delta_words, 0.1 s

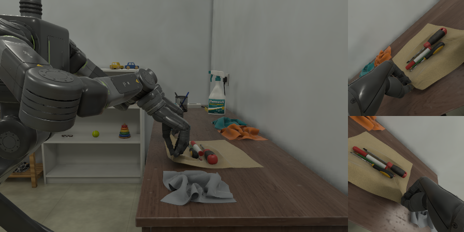R 7 254 797, 0 100 0, 100 0 4, 0, tips 15 39 125, 19 47 124, 3 50 126, -13 47 122, -28 49 110. L -2 258 1038, 0 100 0, -100 0 -4, 0, tips 15 -34 125, 21 -48 125, 5 -49 126, -13 -47 122, -27 -49 109. Base. Camera 1108, 0 18 98, 100 -1 0

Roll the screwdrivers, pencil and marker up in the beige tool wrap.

R left 10 down 2 near 1 tipaway 0t504530486i501486494m501491495r500500500l500500500 L left 10 down 1 near 1 tipaway 0t502475490i498514494m500508496l500500500 B500500500
